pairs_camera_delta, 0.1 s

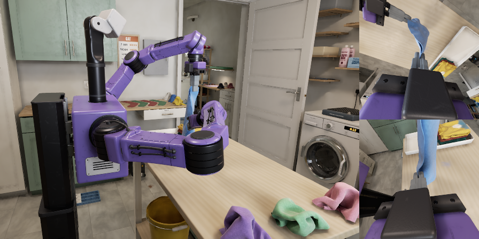R 49 32 1088, -37 26 89, 91 -8 40, 2. L 68 -142 1138, -2 97 25, -63 -21 75, 2. Base. Camera 1357, 2 -97 -24

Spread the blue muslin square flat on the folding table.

R: position x=+5 y=-2 z=-14 rotation rx=-6.7 ry=+0.7 rz=-3.3 grip=-2 | L: position x=-10 y=+6 z=+3 rotation rx=+0.3 ry=-10.7 rz=-2.7 grip=-2 | base forward=+0 left=+0 turn_left=+0.0
